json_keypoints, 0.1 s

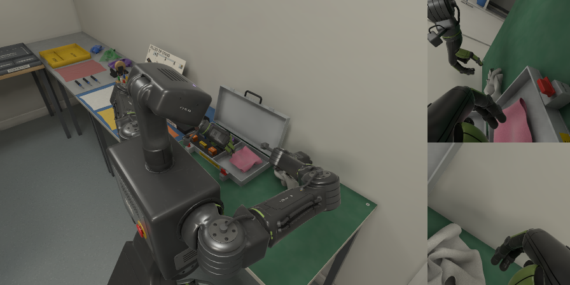R 623 44 98, 26 0 -96, 96 3 26, 35, tips 15 22 125, 24 72 125, 7 72 125, -10 40 66, -21 39 59. L 453 322 99, 46 2 -89, -29 95 -13, 36, tips 15 -21 124, 23 -72 126, 6 -72 126, -10 -40 66, -22 -39 59. Base. Camera -142 -480 937, 43 66 -62, 83 -56 -2
{"right": {"points": [591.4, 44.4, 214.1, 596.5, 43.5, 91.1, 649.7, 45.1, 105.7], "thumb": [15.1, 21.8, 124.6], "index": [24.2, 72.0, 125.0], "middle": [6.5, 72.2, 124.9], "ring": [-9.8, 39.7, 66.4], "little": [-21.4, 38.8, 59.4]}, "left": {"points": [398.5, 320.2, 206.1, 445.0, 348.5, 95.6, 461.5, 295.6, 103.1], "thumb": [15.1, -21.3, 124.0], "index": [23.2, -72.4, 125.7], "middle": [6.2, -72.0, 125.7], "ring": [-10.2, -40.0, 66.1], "little": [-21.6, -39.1, 59.4]}, "base": [0.0, 0.0, 0.000]}

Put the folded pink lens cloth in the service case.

{"right": {"points": [591.2, 44.3, 214.5, 596.3, 43.4, 91.5, 649.6, 45.1, 106.1], "thumb": [15.2, 21.2, 123.9], "index": [24.2, 71.8, 125.0], "middle": [6.6, 72.3, 124.9], "ring": [-9.8, 39.8, 66.6], "little": [-20.8, 38.9, 58.6]}, "left": {"points": [432.2, 310.4, 212.7, 468.6, 336.4, 97.9, 483.5, 282.7, 104.2], "thumb": [15.1, -21.4, 124.0], "index": [23.2, -72.3, 125.8], "ring": [-10.3, -40.0, 65.7], "little": [-21.4, -39.1, 59.4]}, "base": [0.1, 0.2, 0.000]}
